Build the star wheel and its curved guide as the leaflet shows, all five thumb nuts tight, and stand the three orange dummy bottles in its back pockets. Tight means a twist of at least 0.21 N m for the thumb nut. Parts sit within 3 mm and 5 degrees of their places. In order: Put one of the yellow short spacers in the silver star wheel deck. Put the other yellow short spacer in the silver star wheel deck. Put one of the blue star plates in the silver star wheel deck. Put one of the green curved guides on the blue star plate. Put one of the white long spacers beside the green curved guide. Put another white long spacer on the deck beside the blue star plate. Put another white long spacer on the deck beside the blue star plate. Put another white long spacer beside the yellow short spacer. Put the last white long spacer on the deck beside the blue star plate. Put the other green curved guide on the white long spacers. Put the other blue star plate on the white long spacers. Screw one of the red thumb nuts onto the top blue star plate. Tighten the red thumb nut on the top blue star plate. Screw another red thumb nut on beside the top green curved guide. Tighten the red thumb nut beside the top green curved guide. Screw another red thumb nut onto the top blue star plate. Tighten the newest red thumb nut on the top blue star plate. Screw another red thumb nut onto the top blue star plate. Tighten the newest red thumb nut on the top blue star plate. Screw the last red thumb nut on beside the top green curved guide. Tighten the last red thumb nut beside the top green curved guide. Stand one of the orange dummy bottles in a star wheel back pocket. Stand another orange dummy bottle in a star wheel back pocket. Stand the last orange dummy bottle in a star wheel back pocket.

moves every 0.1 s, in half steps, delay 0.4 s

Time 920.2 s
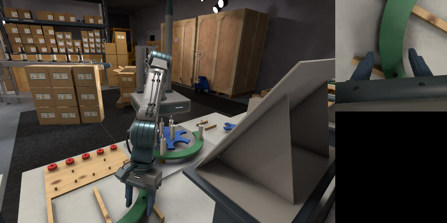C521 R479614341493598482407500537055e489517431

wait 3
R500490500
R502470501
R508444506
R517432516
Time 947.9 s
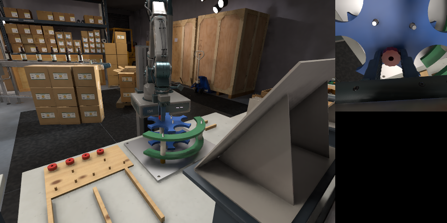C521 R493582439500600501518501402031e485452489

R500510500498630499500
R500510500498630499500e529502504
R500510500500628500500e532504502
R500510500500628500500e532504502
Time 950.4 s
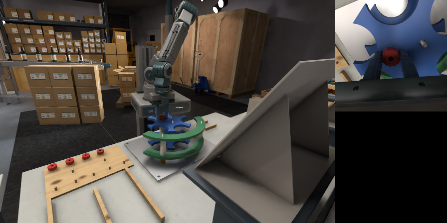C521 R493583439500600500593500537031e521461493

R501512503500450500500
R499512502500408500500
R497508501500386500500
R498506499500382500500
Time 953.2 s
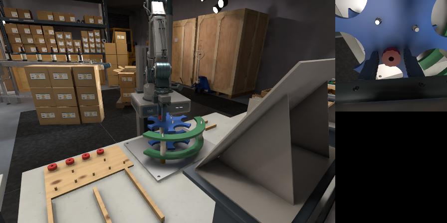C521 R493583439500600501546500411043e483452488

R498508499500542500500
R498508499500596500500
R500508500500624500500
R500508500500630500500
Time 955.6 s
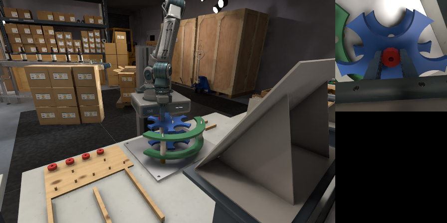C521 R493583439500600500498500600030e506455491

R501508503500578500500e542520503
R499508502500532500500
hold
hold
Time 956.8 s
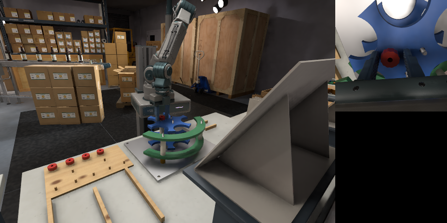C521 R493583439500600500577500564043e519460492

R499506497500374500500
R500508500500374500500
R500508500500374500500
R500508500500372500500
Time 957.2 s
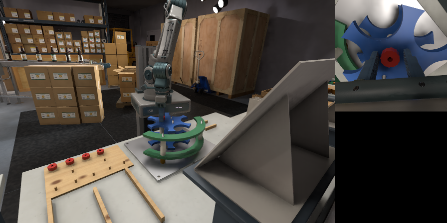C521 R493583439500600501499499600043e508456491

R500508500500372500500
R500508500500374500500
R500506500500374500500
R500506500500374500500
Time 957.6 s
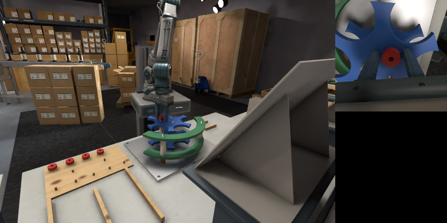C521 R493583439500600501422500562043e500454490

R500508500500372500500
R498508499500372500500
R498508499499372502500
R500508500499374502500
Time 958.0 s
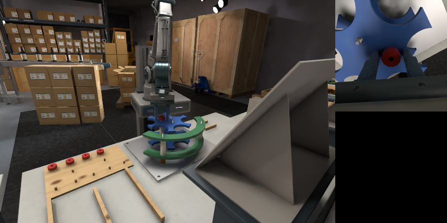C521 R493583439500600501402500478043e493453489

R500508500500374500500
R500508500500374500500
R498508499500372500500e483500499
R499508502500372500500
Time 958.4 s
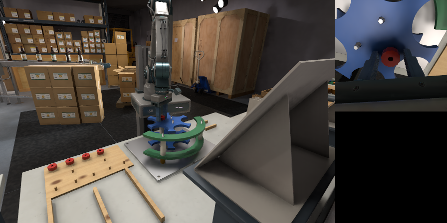C521 R493583439500600501456500410043e488452488

R500508500500372500500
R500508500500382500460
R500508500500422500460
R499508502500474500470
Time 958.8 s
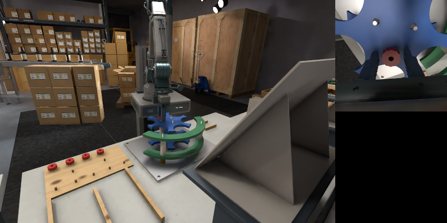C521 R493583439500600501542500409043e484452488

R499508502500540500500
R499508502500594500500
R499508502500624500500
R499508502500630500500
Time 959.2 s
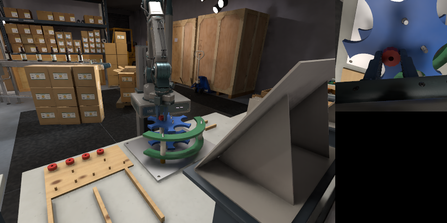C521 R493583439500600501589500455030e480453487

R502508501500630500500
R502508501500628500500
R502508501501628498500
R502508501501628498500
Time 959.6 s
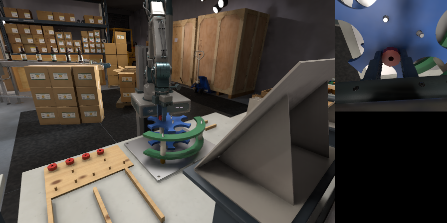C521 R493583439500600501545500411030e483452488

R500508500500628500500e529502504
R500508500500628500500e531502504
R500508500500628500500e529502504
R501508498500628500500e527502503
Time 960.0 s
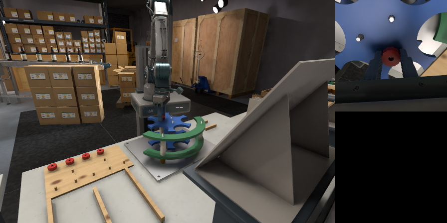C521 R493583439500600501458501409030e487452488

R501508498500628500500e527504503
R501508498498628499500e529504504
R500508500498628499500e530504506
R500508500500628500500
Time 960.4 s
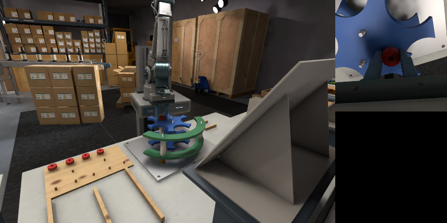C521 R493583439500600501403500476030e493453489

R500508500500628500500
R498508499500628500500
R498510499500628500500
R497510501500628500500
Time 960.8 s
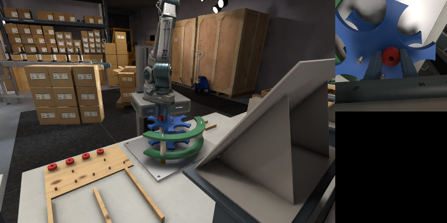C521 R493583439500600501421499561030e499454490

R499510502500628500500
R499510502500628500500e554520505
R498510504500628500500
R498510504500620500500
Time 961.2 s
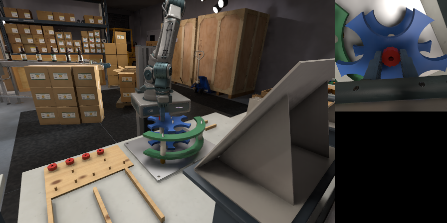C521 R493583439500600501498499600030e506455490

R498510504502578501500
R498510504502532501500
hold
hold
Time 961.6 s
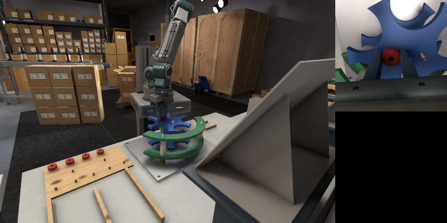C521 R493583439500600500577500564030e516459491

R498510504500498500515
R498510504500488500513
R499508502502446501500
R500508500502402501500
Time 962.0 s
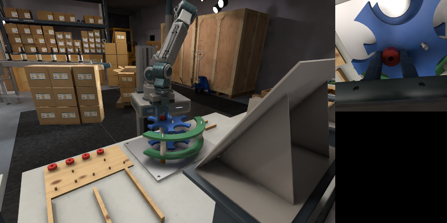C521 R493583439500600500590500544030e520461492

R500508500500378500500
R499508502498372499500
R500506500500372500500
R500506500500372500500
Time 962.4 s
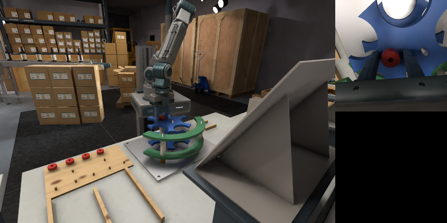C521 R493583439500600501577500563043e518460492

R499508497500374500500
R500508500500374500500
R500508500500374500500
R500508500500372500500
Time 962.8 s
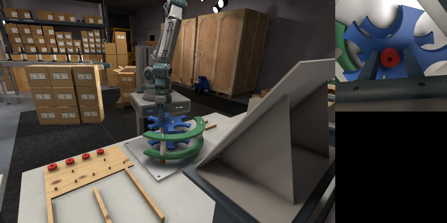C521 R493583439500600501499499600043e508456491

R498508499500372500500
R500508500500374500500
R500506500500374500500
R500506500500372500500
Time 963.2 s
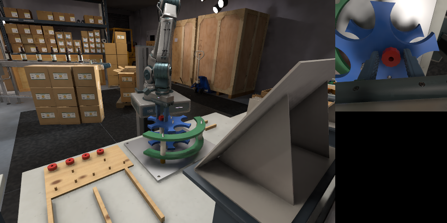C521 R493584439500600501422500563043e500454490

R498508499500372500500
R500508500500374500500
R500508500499374502500
R500508500499372502500
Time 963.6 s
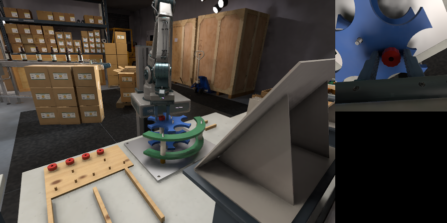C521 R493583439500600501402500479043e493453489

R500508500500372500500
R500508500500374500500e484500497
R500508500500374500500
R500508500500372500500
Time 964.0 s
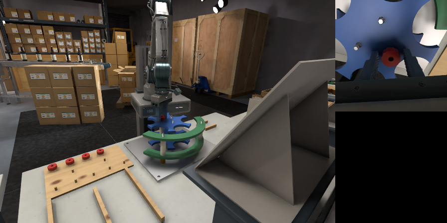C521 R493583439500600501455500411043e488452488

R498508499500372500500
R498508499500382500460
R500508500500422500460
R500508500500474500460
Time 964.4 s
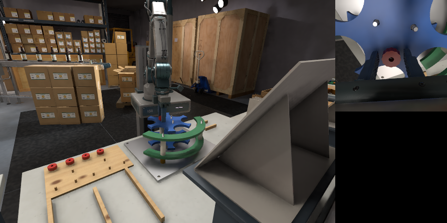C521 R493584439500600501542501409043e484452487

R499508502500540500490
R499508502500594500490
R499508502500624500490
R499508502500630500500
